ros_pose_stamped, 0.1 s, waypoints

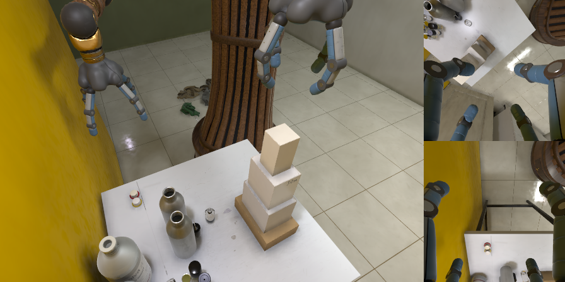R 672 -257 206, 0 0 -100, 0 100 0, 195, tips 0 -110 179, 109 0 179, 0 109 179, -109 0 179. L 694 280 443, 1 1 -100, -69 -73 -1, 99, tips 0 59 179, 59 0 179, 0 -60 179, -59 0 179. Camera 1166 279 696, -66 -26 -71, -34 94 -3
right_pose: {position: {x: 0.6722, y: -0.2570, z: 0.2058}, orientation: {x: 0.000, y: -1.000, z: 0.000, w: 0.001}}
right_gripper: {position: 0.1954}
right_thumb: {thumb_x: 0.0000, thumb_y: -0.1096, thumb_z: 0.1789}
right_index: {index_x: 0.1094, index_y: 0.0000, index_z: 0.1790}
right_middle: {middle_x: 0.0000, middle_y: 0.1094, middle_z: 0.1790}
right_ring: {ring_x: -0.1094, ring_y: 0.0000, ring_z: 0.1790}
left_pose: {position: {x: 0.6940, y: 0.2795, z: 0.4426}, orientation: {x: -0.929, y: 0.369, z: -0.003, w: 0.006}}
left_gripper: {position: 0.0993}
left_thumb: {thumb_x: 0.0000, thumb_y: 0.0594, thumb_z: 0.1790}
left_index: {index_x: 0.0593, index_y: 0.0004, index_z: 0.1789}
left_middle: {middle_x: -0.0001, middle_y: -0.0595, middle_z: 0.1786}
left_ring: {ring_x: -0.0591, ring_y: 0.0002, ring_z: 0.1790}

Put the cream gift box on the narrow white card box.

right_pose: {position: {x: 0.6724, y: -0.2571, z: 0.2055}, orientation: {x: 0.000, y: -1.000, z: 0.000, w: 0.001}}
left_pose: {position: {x: 0.6763, y: 0.2778, z: 0.4417}, orientation: {x: -0.928, y: 0.373, z: 0.000, w: 0.002}}
left_gripper: {position: 0.0995}
left_thumb: {thumb_x: 0.0000, thumb_y: 0.0591, thumb_z: 0.1792}
left_index: {index_x: 0.0590, index_y: 0.0004, index_z: 0.1794}
left_middle: {middle_x: -0.0001, middle_y: -0.0596, middle_z: 0.1785}
left_ring: {ring_x: -0.0602, ring_y: 0.0002, ring_z: 0.1787}
